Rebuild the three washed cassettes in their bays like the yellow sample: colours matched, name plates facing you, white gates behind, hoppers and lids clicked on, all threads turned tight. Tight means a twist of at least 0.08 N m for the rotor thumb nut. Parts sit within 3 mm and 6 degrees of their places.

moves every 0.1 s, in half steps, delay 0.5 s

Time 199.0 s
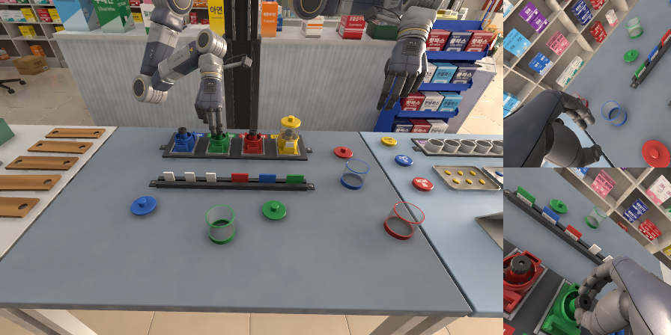C540 R476593407501600500493500400018t515530624i523563625m506564625r490542556l478541551e413583453 L584561390500600500535500594029t515475625i523431626m506431625r490460566l479461560e617520487

R496500502500416500500r500499505
R496500504502400500500r500499504l500499502
R496500504502394500500l501498503
R498500502500394498500r500500502l501498503
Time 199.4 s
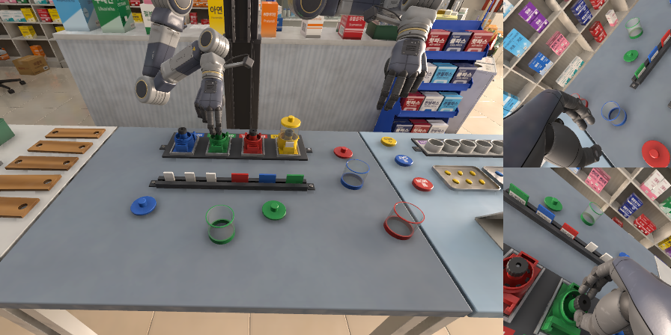C540 R475592407500600500502500400025t514527624i524567625m506567625r490542558l478541552e411582453 L584561390499600500535500594029t515475625i523431626m506431625r490460566l479461560e617520487

R498498500500394498500r500500502l501499503
R498496498500394498500r500500502e474432444
R500496498500394498500r500500502l500500502
R500498498502394498500
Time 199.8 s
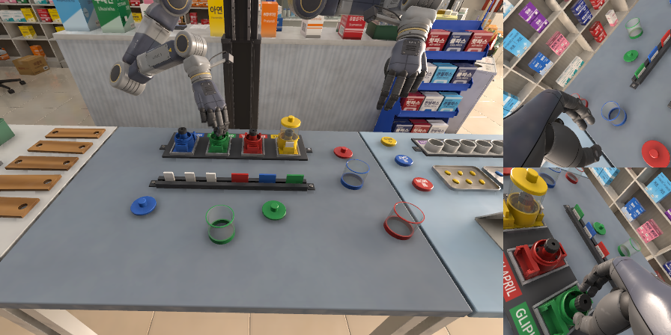C540 R475593408499600501567501426030t514525624i524569625m506570625r490541562l478540555e389568453 L583561390500600500535500594029t515475625i523431626m506431625r490460566l479461560e617520487

R500498498502394498500
R502498500500394498500r500499501l500501501
R502498502500394498500e564468416
R502498504500396498500t501502500i500498500m500498500
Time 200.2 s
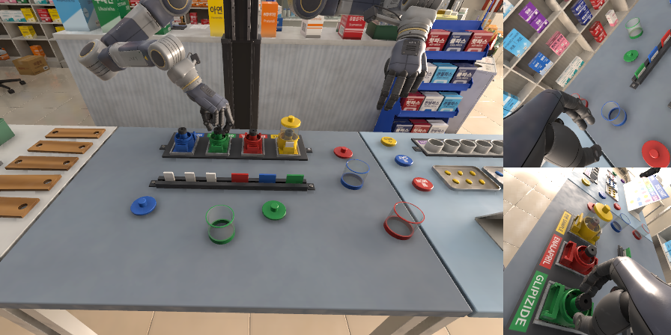C540 R475593407499600500600501497030t514524624i524569625m506570625r490541564l479538558e382553442 L583561390500600500535500594029t515475625i523431626m506431625r490460566l479461560e617520487

R500498502500410500500t501504499i500499500m500498499
R500500502500428500500t500502500m500498500e556474452
R498500502500458500500t500503500i500496500m500495500
R498502502
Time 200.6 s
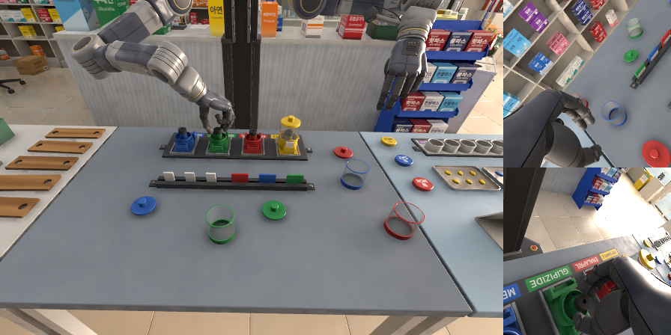C540 R475592407499600500571500571030t514524624i524569625m506570625r490540566l479539559e394547423 L584561390500600500535500594029t515475625i523431626m506431625r490460566l479461560e617520487

R498502502498498500500t500503500
Ri500501500m500500499
Rt501509497i499497499m500497498r500500498l500500498
Rt501513496i499495498m500495497r500500497l501500497
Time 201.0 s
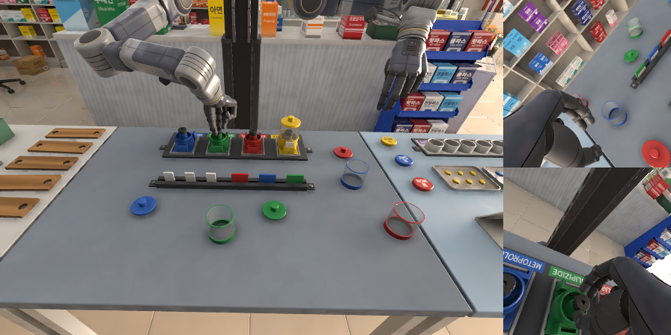C540 R475592407500600501524499597025t515527624i524567625m506567625r490540566l479539560e405542413 L584561390499600500535500594029t515475625i523431626m506431625r490460566l479461560e617520488

Rt501509498i500496499m500496499r500500497
R498500502500504500500t501510498i500495499m500495499r500500497l501501497
R496500502500530500500t502511497r500500497
R496502502500562500500t502513496i499493498m500493498r500500497l500500498
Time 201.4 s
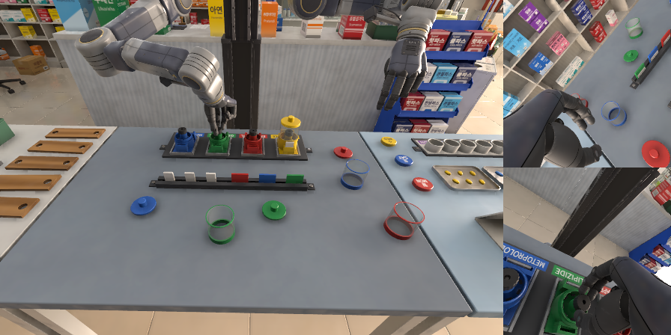C540 R475592407500600500523500597020t515529624i523565625m506564624r490540566l478539559e405542413 L584561390500600500535500594029t515475625i523431626m506431625r490460566l479461560e617520488

R496502504500584498500t502515496i499492498r500500497l500500498e436528558
R496502504500598498500t503517495i498491498m500492497l500500498
R496504504500606500500t503519494i498491498m500492497r500501497l500501498e432532582
R498504504500606500500l500501498
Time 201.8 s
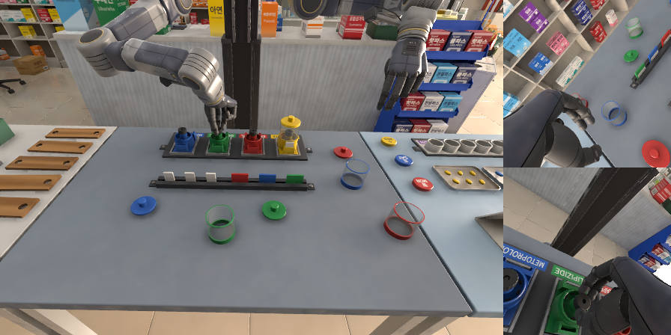C540 R475593407499600500533500595018t514531624i524564625m506563624r490540562l479540555e403543415 L584561390499600500535500594029t515475625i523431626m506431625r490460566l479461560e617520488

R498502504500604500500t504518494
R498504506500602500500t504516495i499492497m500493497r500501499l500501499
R498504506500600500500i499493498l500501499
R500504506500600500500t504515496r499501499
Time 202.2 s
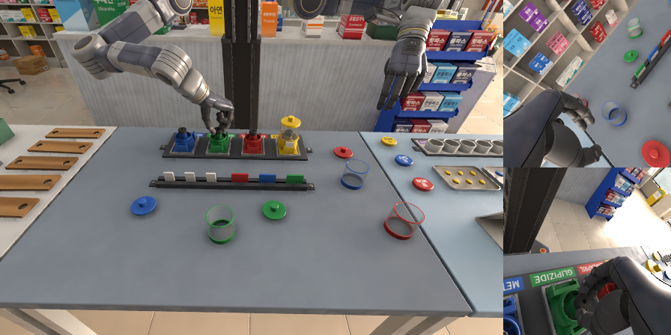C540 R475593407500600500587500550017t514531624i523564625m506562624r490540559l479540553e389549429 L583561390499600500535500594029t515475625i523431626m506431625r490460566l479461560e617520488

R500504506500602502500t504516495i499492498r499501499
R502504506500604500500
R502502504500606500500
R502502502500608500500
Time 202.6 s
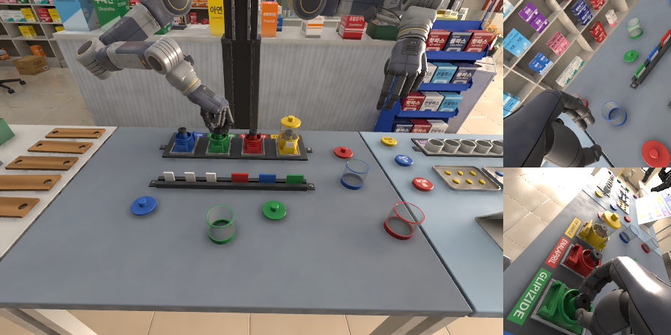C540 R475593407500600500597500474017t514531624i524564625m506562624r490541557l478542551e381556446 L584561390499600500535500594029t515475625i523431626m506431625r490460566l479461560e617520487

R502502502500596502500
R500502502500578502500t504515496i499493498m499494498r500501500
R498502504500548502500t502507498i499497499m500497499
R498500504500520502500t500499500i500501500m501500500r500499500
